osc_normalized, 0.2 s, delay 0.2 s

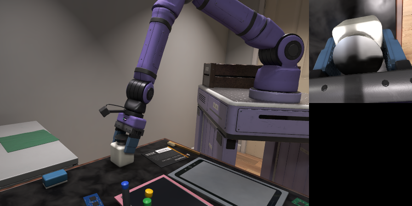R 472 -667 58, 24 -24 -94, -71 -71 0, 60. Camera 1089 -554 326, -98 -3 -19, -3 100 4

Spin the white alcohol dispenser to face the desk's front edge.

[0.083, 0.018, -0.001, -0.006, -0.003, -0.409, -0.06]
